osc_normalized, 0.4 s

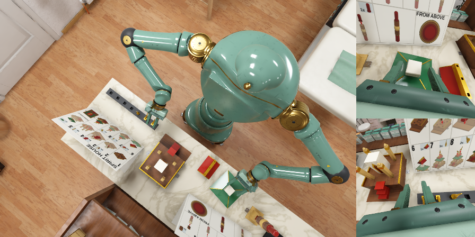R 417 -257 1003, 74 11 -66, 15 -99 1, 30. L 419 319 947, 78 -14 -61, -17 -99 0, 66. Base. Camera 449 -44 2166, -12 -10 -99, -61 79 0

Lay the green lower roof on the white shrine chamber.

[-0.142, -0.195, -0.006, -0.004, 0.006, 0.013, 0.45, 0.000, 0.000, 0.000, 0.000, 0.000, 0.000, -0.19, 0.000, 0.000, 0.000]
